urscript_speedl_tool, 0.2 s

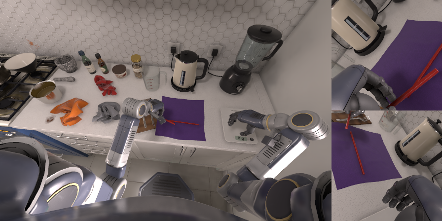R 325 529 241, 0 100 0, -57 0 82, 45, tips 15 17 124, 21 77 125, 4 77 125, -12 78 122, -28 80 109. L -41 585 342, 0 100 0, -53 0 -85, 3, tips 15 -37 124, 24 -55 125, 6 -54 125, -10 -42 56, -22 -42 51. Base. Head 6 57. Camera 1096, 0 84 54, 100 0 0

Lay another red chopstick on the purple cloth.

speedl(in_tool([0.000, 0.000, 0.000, 0.00, 0.00, 0.00]), a=5) # right
rq_move(137) # right
set_thumb([0.000, 0.000, 0.000]) # right
set_index([0.000, 0.000, 0.000]) # right
set_middle([0.000, 0.000, 0.000]) # right
set_ring([0.000, 0.000, 0.000]) # right
set_little([0.000, 0.000, 0.000]) # right
speedl(in_tool([0.161, -0.056, 0.024, -0.01, -0.01, -0.49]), a=5) # left
rq_move(255) # left
set_thumb([-0.005, 0.005, 0.000]) # left
set_index([-0.004, 0.007, -0.002]) # left
set_middle([0.000, 0.000, 0.000]) # left
set_ring([0.002, -0.005, -0.003]) # left
set_little([0.000, 0.000, 0.000]) # left
set_base([0.000, 0.000, 0.00])
set_head([0.00, 0.00])
